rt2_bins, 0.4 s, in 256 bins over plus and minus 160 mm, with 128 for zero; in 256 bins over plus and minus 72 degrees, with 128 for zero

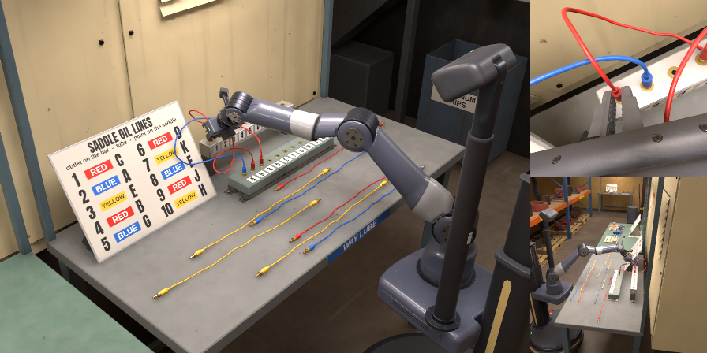R 742 342 997, 70 2 -71, 2 -100 0, 10. Base. Camera -729 1205 1937, 68 -49 -54, -59 -81 0

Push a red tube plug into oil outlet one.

0 128 128 128 128 128 128 208 128 128 128
